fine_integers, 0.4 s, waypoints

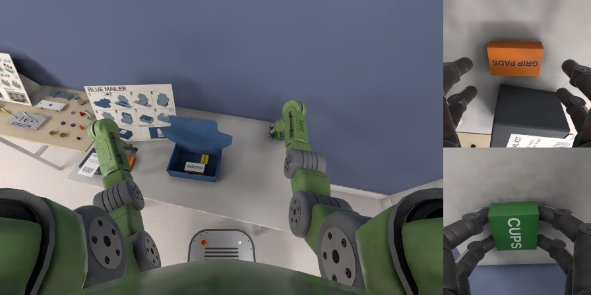R 666 -324 19, 20 -4 -98, 22 98 0, 44, tips 18 -33 146, 18 27 146, -18 28 146, -18 -31 147. L 482 486 55, 2 21 -98, -100 7 0, 97, tips 19 56 147, 18 -57 147, -18 -56 147, -18 56 147. Base. Head 0 58. Camera 103 0 784, 53 0 -85, 0 -100 0
66574,-32406,1945,3267,29139,-311,4422,1842,-3299,14618,1842,2723,14599,-1842,2846,14609,-1842,-3137,14658,48244,48648,5522,-20278,21857,2101,9688,1872,5631,14696,1842,-5656,14699,-1842,-5647,14688,-1842,5641,14664,0,0,0,-2,10124

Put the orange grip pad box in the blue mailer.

66535,-32286,3444,3265,29139,-311,2960,1842,-2307,14450,1842,1003,14103,-1842,1034,14106,-1842,-856,14072,48228,48649,5533,-20278,21858,2099,9723,1868,5648,14693,1842,-5691,14695,-1842,-5681,14684,-1842,5675,14659,-11,18,1,-25,10108
